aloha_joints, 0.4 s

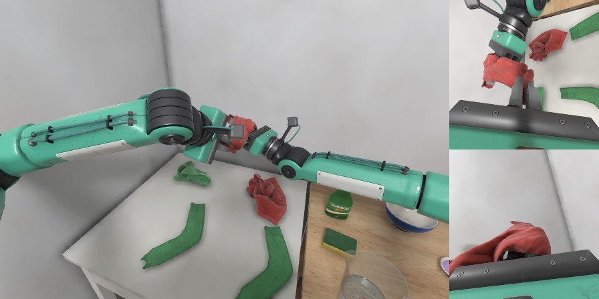R joints 91 22 -100 83 83 30 17, 725 112 1155, 38 86 34, 92 -36 -13, 4. L joints 96 46 -75 124 61 -75 -31, 595 112 1146, 73 -30 -62, -57 23 -79, 6. Torso joints 586. Base. Head 12 30. Camera 144 20 1402, 85 18 -50, 21 -98 0
[1.683, 0.798, -1.306, 2.162, 1.066, -1.312, -0.546, 0.06, 1.584, 0.377, -1.745, 1.455, 1.454, 0.523, 0.295, 0.04, 0.586, 0.000, 0.000, 0.000, 0.210, 0.523]

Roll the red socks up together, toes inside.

[1.685, 0.795, -1.305, 2.151, 1.069, -1.310, -0.555, 0.05, 1.594, 0.379, -1.756, 1.467, 1.481, 0.528, 0.586, 0.04, 0.585, 0.000, 0.000, 0.000, 0.210, 0.525]
